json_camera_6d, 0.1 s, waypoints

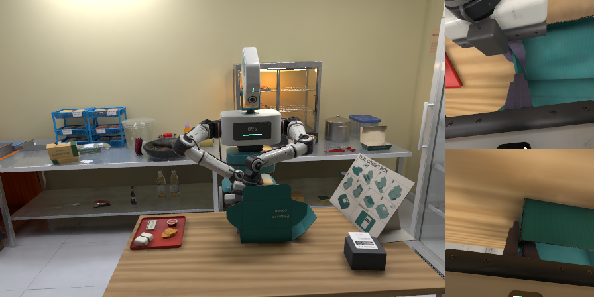R 79 369 1412, 4 89 -45, 100 -4 0, 7. L 84 315 1375, -19 97 16, 98 18 5, 0. Base. Camera 768, -3 -96 -27
{"right": {"position": [0.079, 0.369, 1.412], "rotation": [0.020, 0.452, 0.892, 0.999, -0.041, -0.001], "gripper": 0.007}, "left": {"position": [0.084, 0.315, 1.375], "rotation": [-0.016, -0.167, 0.986, 0.982, 0.182, 0.047], "gripper": 0.000}, "base": [0.000, 0.000, 0.000]}

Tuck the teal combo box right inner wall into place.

{"right": {"position": [0.080, 0.369, 1.411], "rotation": [0.015, 0.453, 0.891, 0.999, -0.036, 0.001], "gripper": 0.036}, "left": {"position": [0.083, 0.332, 1.380], "rotation": [-0.014, -0.171, 0.985, 0.984, 0.171, 0.044], "gripper": 0.000}, "base": [0.000, 0.000, 0.000]}
